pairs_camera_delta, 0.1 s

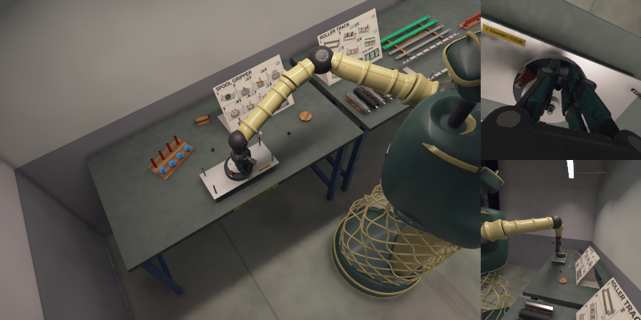R 14 43 1573, 10 54 83, -82 52 -24, 14. Base. Camera 2289, -11 -55 -83

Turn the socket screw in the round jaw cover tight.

position x=+5 y=-5 z=+2 rotation rx=-2.5 ry=-14.2 rz=-22.2 | base forward=+0 left=+0 turn_left=+0.0
